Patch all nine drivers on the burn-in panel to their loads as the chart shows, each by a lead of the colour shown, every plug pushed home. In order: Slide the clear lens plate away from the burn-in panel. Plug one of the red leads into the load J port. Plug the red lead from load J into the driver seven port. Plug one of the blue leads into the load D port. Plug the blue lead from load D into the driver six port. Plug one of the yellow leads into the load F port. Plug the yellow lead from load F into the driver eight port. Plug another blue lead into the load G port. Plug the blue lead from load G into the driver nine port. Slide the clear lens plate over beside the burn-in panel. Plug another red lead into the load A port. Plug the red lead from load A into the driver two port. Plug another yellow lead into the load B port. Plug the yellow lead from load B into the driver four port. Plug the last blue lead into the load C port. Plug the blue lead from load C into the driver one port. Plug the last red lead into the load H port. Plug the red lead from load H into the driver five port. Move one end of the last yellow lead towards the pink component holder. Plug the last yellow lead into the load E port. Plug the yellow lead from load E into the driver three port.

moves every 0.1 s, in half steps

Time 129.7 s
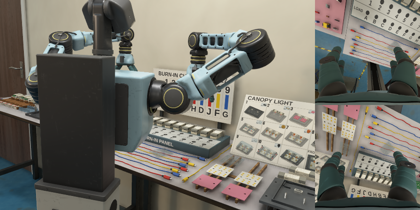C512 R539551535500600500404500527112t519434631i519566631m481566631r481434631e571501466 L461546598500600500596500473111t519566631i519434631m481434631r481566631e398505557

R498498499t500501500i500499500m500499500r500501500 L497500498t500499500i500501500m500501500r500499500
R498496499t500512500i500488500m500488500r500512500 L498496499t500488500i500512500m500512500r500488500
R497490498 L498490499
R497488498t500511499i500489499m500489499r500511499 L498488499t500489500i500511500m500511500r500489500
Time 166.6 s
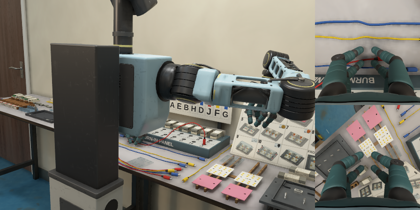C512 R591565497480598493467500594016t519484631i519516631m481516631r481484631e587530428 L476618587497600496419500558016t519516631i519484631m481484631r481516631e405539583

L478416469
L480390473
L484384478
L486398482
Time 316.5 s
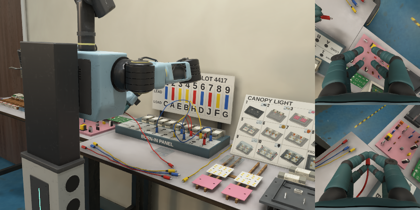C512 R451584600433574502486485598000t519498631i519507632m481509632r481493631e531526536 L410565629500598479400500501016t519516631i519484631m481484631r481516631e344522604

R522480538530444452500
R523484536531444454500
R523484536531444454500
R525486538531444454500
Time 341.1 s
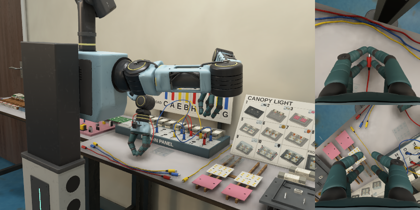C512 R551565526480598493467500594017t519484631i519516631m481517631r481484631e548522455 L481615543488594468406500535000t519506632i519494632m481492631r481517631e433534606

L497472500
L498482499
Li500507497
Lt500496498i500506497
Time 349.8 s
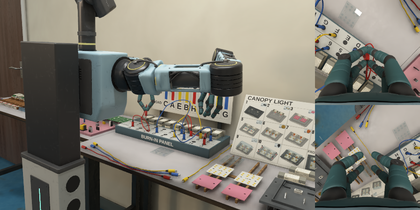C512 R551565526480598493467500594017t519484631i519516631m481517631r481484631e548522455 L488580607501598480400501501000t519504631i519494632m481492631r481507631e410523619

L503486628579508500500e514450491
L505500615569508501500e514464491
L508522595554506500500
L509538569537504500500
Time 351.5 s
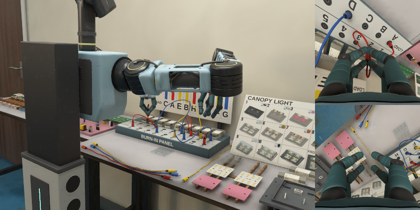C512 R551565526480598493467500594017t519484631i519516631m481517631r481484631e548522455 L490589623502598520400501506000t519504631i519494632m481492631r481507631e413520617

L497542498
L497552518e508520499
L499548529e508522499
L498540530e508520499
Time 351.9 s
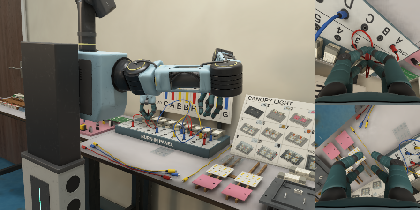C512 R551565526480598493467500594017t519484631i519516631m481517631r481484631e548522455 L490596625503598520400502506000t519504631i519494632m481492631r481507631e414523617

L498528526e506518499
L498522523e504512498
L498514516
L497510510
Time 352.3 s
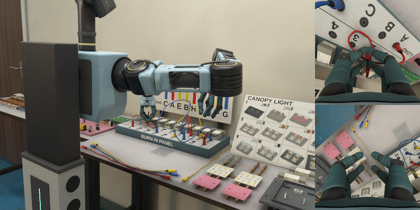C512 R551565526480598493467500594017t519484631i519516631m481517631r481484631e548522455 L490600629503598519400502506000t519504631i519494632m481492631r481507631e414525617

L496506505
L496508502500500500500
L497510500m500535475
L497512500
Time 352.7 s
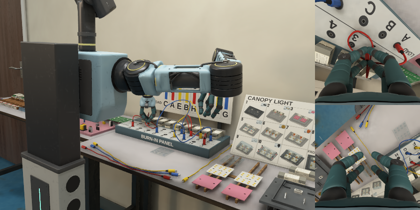C512 R551565526480598493467500594017t519484631i519516631m481517631r481484631e548522455 L490601630503598520400502506000t519504631i519494632m481492631r481507631e415526617

L498512499
L497512500
hold
hold
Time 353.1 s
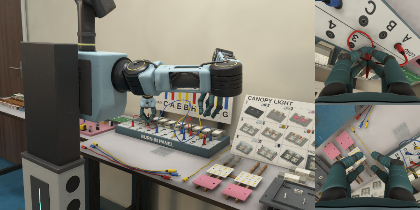C512 R551565526480598493467500594017t519484631i519516631m481517631r481484631e548522455 L490602630503598520400502506000t519504631i519494632m481492631r481507631e415526617

hold
L497512498
L497516498
L497522498
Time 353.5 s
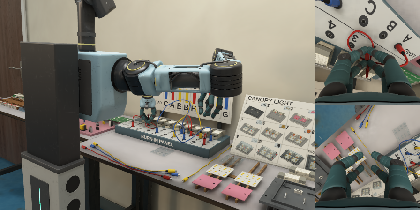C512 R551565526480598493467500594017t519484631i519516631m481517631r481484631e548522455 L490603630503598521400502506000t519504631i519494632m481492631r481507631e415526617

L498524499
hold
L497516500
L497506500
L497500500
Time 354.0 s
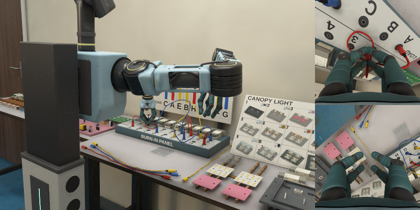C512 R550565526480598493467500594017t519484631i519516631m481517631r481484631e548522455 L490604630503598521400502506000t519504631i519494632m481492631r481507631e415527617

L497498500
hold
hold
hold
Lt500479486i500533476m500532478r500468477
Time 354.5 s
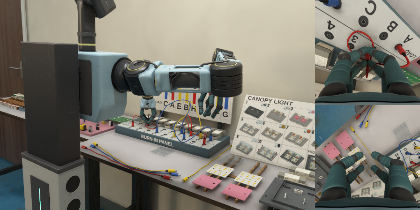C512 R551565526480598493467500594017t519484631i519516631m481517631r481484631e548522455 L490603630503598520400502506000t519504631i519494632m481492631r481507631e415527617

Lt500491494i500517489m500518490r500483490
Lt500507499i500497498m500499498r500501498
Lt500512501i500490500m500492500r500508500
Lt500510501m500492500r500509500
Li500492501m500493501r500508501
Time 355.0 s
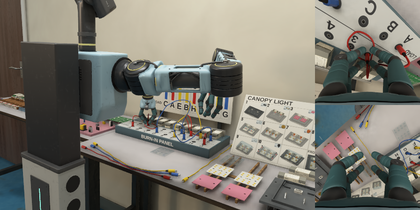C512 R551565526480598493467500594017t519484631i519516631m481517631r481484631e548522455 L490604630503598520400502506010t519514631i519488631m481486631r481513631e415527617

Lm500497500r500503500
hold
L496490499m500501500
L496472499
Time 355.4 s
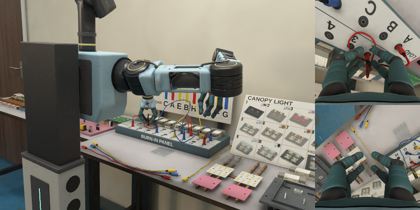C512 R551565526480598493467500594017t519484631i519516631m481517631r481484631e548522455 L490603630503598519400502506015t519516631i519484631m481483631r481516631e415527617

L497440500
L498406499
R492500501 L493382500e489448502
R485502504499500502500 L487374498497500500500e480438500
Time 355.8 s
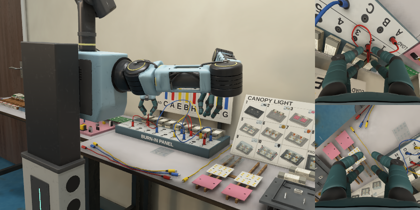C512 R550565526479598493467500594017t519484631i519516631m481517631r481484631e548522455 L490589630503598520400502506016t519516631i519484631m481484631r481516631e413522618

R462506515498502506500 L467386498494500501500e465446504
R429512530496504512500 L440414498492500501500
R395518545496506519500t500496500i500504500m500504500r500496500 L411442500486498502500
R368522555494506525500 L390464499483498503500
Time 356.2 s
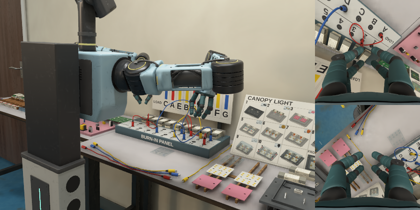C512 R540567531473596491469500595020t519482631i519518631m481518631r481482631e549520458 L481575629503599515400502506016t519516631i519484631m481484631r481516631e404514619

R354524562494508528500m500503500e519472569 L377474499482498501500
R348526563493508530500e519472583 L374480497480498503500
R347528562494510533500e516474591 L372482496480498503500
R347528562494510533500 L372484496480498503500
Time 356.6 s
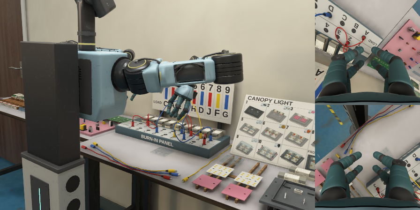C512 R516572541458590489473500596024t519480631i519520631m481520631r481480631e552516470 L461572629503600505400502505016t519516631i519484631m481484631r481516631e386514621

R348528563494510533500 L372484496480498503500
R347528564494510533500 L371484498480498503500
R347530564495510534500e497506616 L371484498480498503500
R348530563496510532500e491514615 L372484496480498503500
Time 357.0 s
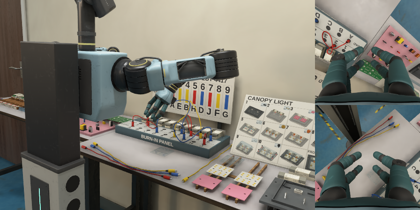C512 R492576552443581487477500597025t519480631i519520631m481520631r481480631e553515488 L441569629502600496400502503016t519516631i519484631m481484631r481516631e367517617

R348530563496510532500e483522619 L372484496480498503500
R348530563495510531500e476532618 L372484496479498505500
R351530562495510534500e467544617 L375484496479498505500
R354534562495512534500 L379486496482498504500e426520449
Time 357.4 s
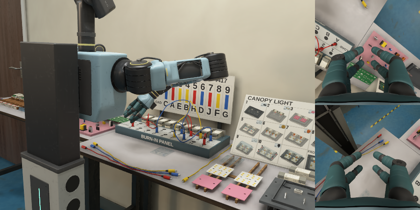C512 R471581560432572487481500598025t519480631i519520631m481520631r481480631e550519508 L424567628501599487400502502016t519516631i519484631m481484631r481516631e351521610

R366540556499520536500 L398486495485498504500
R383550549502532538500 L423490494488500503500
R403560538505546544500 L452494495
R422570530506556546500
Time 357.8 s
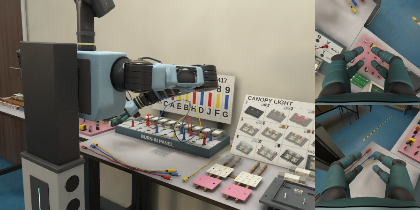C512 R448589570416554499498499600025t519480631i519520631m481520631r481480631e545530519 L409565628501598479400501502016t519516631i519484631m481484631r481516631e343523603

R434576526506560549500
R439582523508560547500 L498498496499500502500
R444584519507554542500
R451588516505542534500
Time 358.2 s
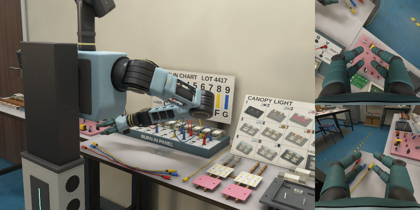C512 R438601575409532526528499596025t519480631i519520631m481520631r481480631e542554512 L409565628500598479400500502016t519516631i519484631m481484631r481516631e343523603

R462580512505528524500 L500500497
R474568508504516515500
R485546504
R493526500
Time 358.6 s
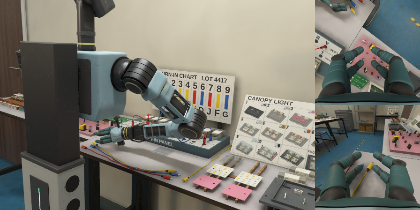C512 R434611577409523535536500593025t519480631i519520631m481520631r481480631e534571505 L409565628500598479400500502016t519516631i519484631m481484631r481516631e343523603

R497512498
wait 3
R501498498
hold
R502498497
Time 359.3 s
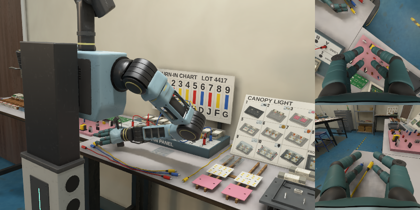C512 R434612577409523536537500593025t519480631i519520631m481520631r481480631e533572505 L409565628500598479400500502016t519516631i519484631m481484631r481516631e343523603

R504498498 L504498495
hold
hold
hold
L500498497
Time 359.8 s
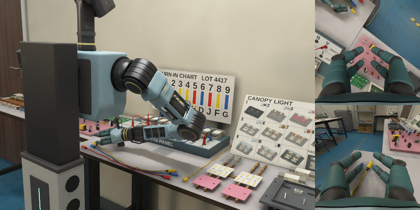C512 R434612577409523536537500593025t519480631i519520631m481520631r481480631e533572504 L409565628500598479400500502016t519516631i519484631m481484631r481516631e343523603

hold
R500500497
R497508498
R492516497502498501500
R488526499502496501500
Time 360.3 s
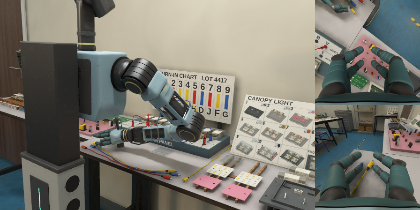C512 R434613577409523535536500593025t519480631i519520631m481520631r481480631e532573504 L409565628500598479400500502016t519516631i519484631m481484631r481516631e343523603

R488532499502494501500
R491530499
R496524499t500505500i500495500m500495500r500505500
hold
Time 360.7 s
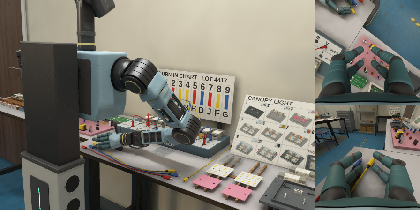C512 R432617577408522533534500594020t519482631i519518631m481519631r481481631e528576504 L409565628500598479400500502016t519516631i519484631m481484631r481516631e343523603

Rt500505500i500495500
Rt500505500i500495500m500495500r500505500
Rt500505500i500495500m500494500r500506500
Rt500505500i500495500
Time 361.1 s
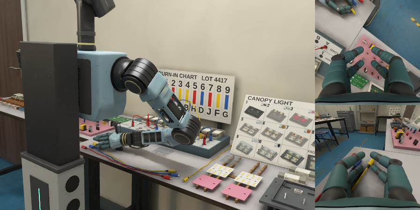C512 R432617577408522533534500594008t519488631i519512631m481516632r481482632e528576505 L409565627500598479400500502016t519516631i519484631m481484631r481516631e343523603

Rt500505500i500495500m500493499r500507499
Rt500505500i500495500m500493499r500508499
Rt500505500i500495500m500493499r500508499
Rt500504500i500495500m500493499r500508499
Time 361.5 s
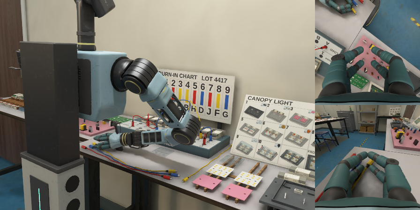C512 R432617577408522533534500594000t519494632i519508632m481511632r481484633e528576505 L409565627500598479400500502016t519516631i519484631m481484631r481516631e343523603

Rm500493500r500509499
R500496500t500504499i500494499m500494499r500509498
R497486500t500506499i500493499m500494499r500510498
R497476500r500510498
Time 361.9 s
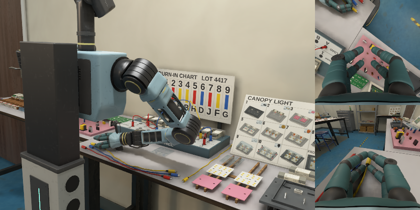C512 R432617577408522533534500594000t519495632i519507633m481507632r481489633e529576505 L409565628500598478400500502016t519516631i519484631m481484631r481516631e343523603

R496468499t500505498i500492497m500494498r500508497
Rt500513493i500479489m500481491r500520490
R498484496t500522487i500468479m500469481r500531481
Rt500527482i500461470m500462472r500539472
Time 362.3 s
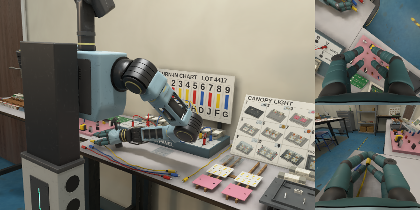C512 R431613577408523533534500594000t519496632i519506633m481506632r481490633e530574506 L409565628500598479400500502016t519516631i519484631m481484631r481516631e343523603

Ri500461470
Rr500539472
Rt500523486i500464474m500466476r500536476
Rt500519489i500469480m500471481r500531481
Rt500515492i500474485m500476486r500525486
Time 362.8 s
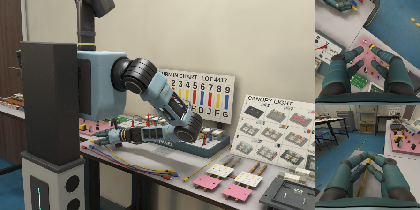C512 R431613577408522533534500594000t519497631i519506633m481506632r481490633e530574506 L409565628500598479400500502016t519516631i519484631m481484631r481516631e343523603

Ri500476486m500478487r500524487
R500502497i500474486m500476487r500525487
Rt500516491i500473484m500475485r500526485
R500500497t500517490i500472483m500474484r500527484
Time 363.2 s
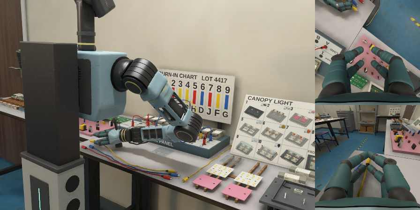C512 R431613577408522533534500594000t519497631i519507633m481507632r481490633e530574506 L409565628500598479400500502016t519516631i519484631m481484631r481516631e343523603

Rt500518490i500471482m500473484r500528484
Ri500470481m500472483r500529483
Rt500519489i500469480m500471482r500530482
Rt500520489i500468479m500470481r500531481
Rt500521488i500467478m500469480r500532480
Rt500521487i500466476m500468478r500533478
Rt500522486i500465475m500467477r500534477
Rt500523486i500464474m500466476r500535476
R504492501500496497500t500523485i500463473m500465475r500536475
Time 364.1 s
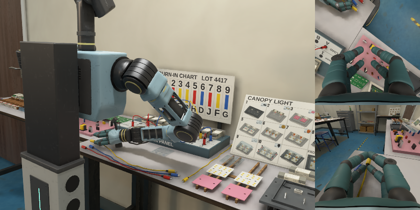C512 R431613577408523533534500594000t519497631i519506633m481506632r481490632e530574506 L409565628500598479400500502016t519516631i519484631m481484631r481516631e343523603

R511476508499490492500t500524485i500462472m500464474r500537474
R523452519499478482500
R537424534497466470500t500520488i500467478m500469480r500532480
R550402544497454460500t500516491i500472483m500475485r500527485
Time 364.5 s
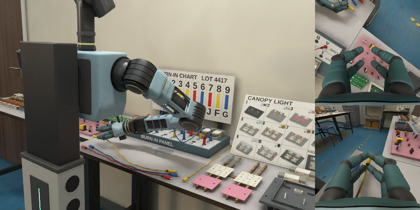C512 R434607580408530524525498597000t519497631i519506633m481506632r481490633e534565513 L409565628500598479400500502016t519516631i519484631m481484631r481516631e343523603

R557388551495446452500t500512494i500478489m500480490r500521490
R558386552496444448500t500509496i500483492m500485493r500516493
R558398552500446446500t500511495i500481491m500483492r500518492e469362594
R557420551508452444500i500480490m500482491r500519491e457378580
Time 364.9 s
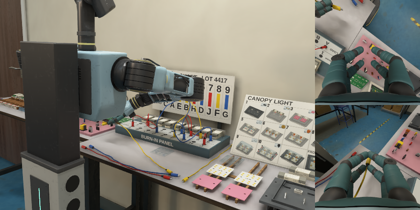C512 R443591588415553498496497600000t519496632i519507633m481507632r481490633e535543529 L409565628500598479400500502016t519516631i519484631m481484631r481516631e343523603

R555446550518456441500t500513494i500479489m500481490r500520490
R554466549525460439500t500513493i500477488m500479489r500522489
R552480548530460438500t500514493i500476487m500478488r500523488
R553488546532462439500t500515492i500475486m500477487r500524487
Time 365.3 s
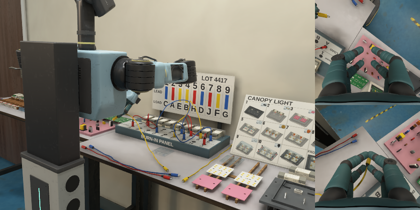C512 R453585596442581488468491594000t519497632i519507633m481507632r481490633e527527539 L409565628500598479400500502016t519516631i519484631m481484631r481516631e343522603

R555492547532462439500i500474484m500476486r500525486
R555494547532462439500t500516491i500473484m500475485r500526485e443434528
R555494547533462437500t500517490i500472483m500474484r500527484
R556496546535462439500t500518490i500471482m500473483r500528484
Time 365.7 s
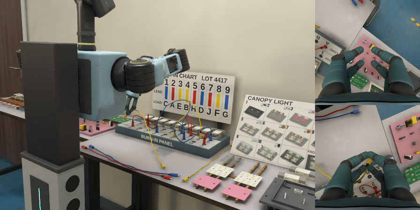C512 R463585604473596495446490584000t519497631i519507633m481507632r481490632e519517543 L409565628500598479400500502016t519516631i519484631m481484631r481516631e343523603

R558496547535462439500t500518490i500470481m500472483r500529483
R560500546532464442500t500519489i500469480m500470482r500530482
R559504548530466445500t500520488i500468478m500469480r500531480
R553510543525472456500t500519489i500468480m500470481r500530482
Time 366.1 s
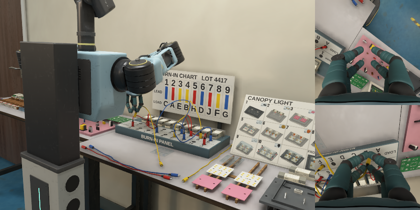C512 R473585612503600509429496570000t519497631i519507633m481506632r481490632e513511545 L409565628500598479400500502016t519516631i519484631m481484631r481516631e343523603

R540516537518480469500t500515492i500474485m500476486r500525486
R527516524t500511495i500480490m500482491r500519491
R515512513504494491500t500509496i500483492m500485493r500516493
Rt500510495i500482491m500484492r500517492
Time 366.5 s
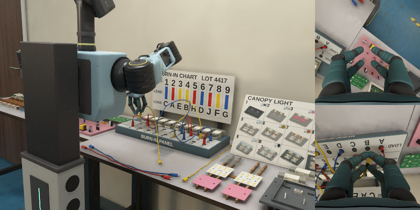C512 R477587617513598515424500565000t519496632i519507633m481507632r481490633e510511546 L409565628500598479400500502016t519516631i519484631m481484631r481516631e343523603

Rt500511494i500480490m500482491r500519491
R500500497501500498500t500512494i500479489m500481490r500520490
Rt500513493i500478488m500480489r500521489
Rt500514493i500477487m500479488r500522488
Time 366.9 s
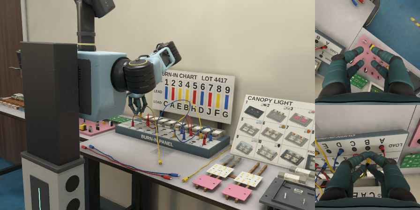C512 R477587617514598515424500565000t519497631i519507633m481507632r481490633e510511547 L409565628500598479400500502016t519516631i519484631m481484631r481516631e343523603

Ri500475486m500478487r500523487
Rt500515492i500474485m500476487r500525487
Rt500516491i500473484m500475486r500526486
Rt500517491i500472483m500474485r500527485
Rt500517490i500471482m500473484r500528484
Rt500518490i500470481m500472483r500529483
Rt500519489i500469480m500471482r500530482
Ri500468479m500470481r500531481
Rt500520488i500467478m500469480r500532480
Rt500521488i500466477m500468479r500533479
Rt500521487i500465476m500467478r500534478
Rt500522487i500464475m500466477r500535477
Rt500519489i500468479m500471481r500531481
Rt500515492i500474484m500476486r500525486
Rt500511495i500480490m500482491r500519491
Rt500510496i500481491m500484492r500517492
Rt500511495i500480490m500482491r500519491
Rt500512494i500479489m500481490r500520490
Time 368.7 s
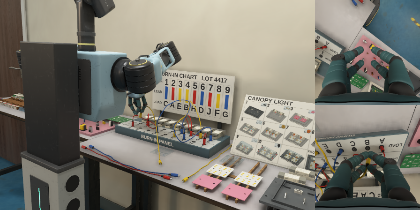C512 R477587617514598515424500565000t519497632i519507633m481506632r481490633e510511547 L409565628500598479400500502016t519516631i519484631m481484631r481516631e343523603

Rt500513493i500477488m500480489r500522489
Rt500514493i500476487m500479489r500523489
Rt500514493i500475486m500478488r500524488
Rt500515492i500474485m500476487r500525487
Rt500516491i500473484m500475486r500526486
Rt500517491i500472483m500474485r500527485
Rt500517490i500470482m500473484r500528484
Rt500518490i500469481m500472483r500530483
R501498496t500519489i500468480m500471482r500531482
R496498492497500498500i500467479m500470481r500532481
R488498486493500493500t500520488i500466478m500469480r500532480e474496508
R476496475487500488500t500517490i500470481m500472483r500529483
